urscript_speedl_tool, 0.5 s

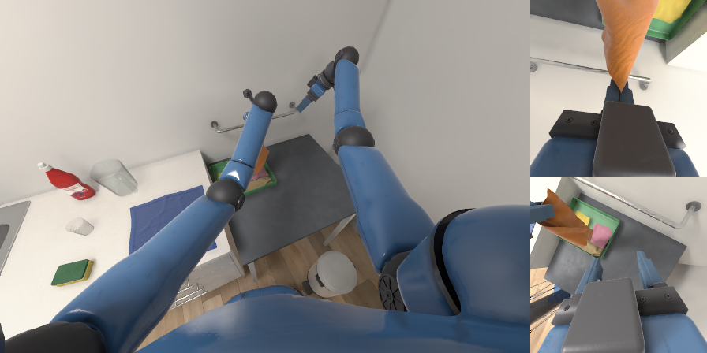R 167 416 724, -47 85 25, 48 1 88, 64. L -55 480 655, -25 79 56, -91 0 -40, 6. Base. Head -10 52. Camera 1631, 0 79 61, 100 0 0

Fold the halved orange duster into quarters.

speedl(in_tool([-0.085, -0.066, 0.025, 0.15, 0.48, -0.07]), a=5) # right
rq_move(122) # right
speedl(in_tool([-0.015, -0.021, -0.044, 0.00, 0.00, 0.00]), a=5) # left
rq_move(241) # left
set_base([0.000, 0.000, 0.000])
set_head([0.00, 0.00])
